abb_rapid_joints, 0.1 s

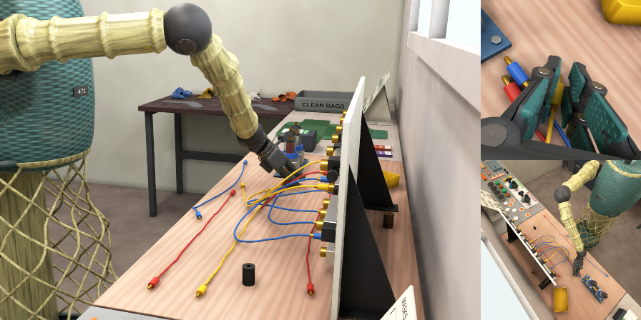R joints 99 -14 48 86 35 35 -74, 718 399 31, 53 48 -70, 66 -75 -1, 13. Torso joints 710. Camera 1089 -1113 527, -34 90 -27, 94 35 0
MoveAbsJ [99.1,-14.0,47.8,86.4,35.3,35.0,-74.3], vmax, fine, tool0;
g_MoveTo 12.8;
Set_torso [710.2];

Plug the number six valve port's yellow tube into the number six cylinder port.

MoveAbsJ [99.0,-14.1,47.8,86.4,35.4,34.9,-74.3], vmax, fine, tool0;
g_MoveTo 0.2;
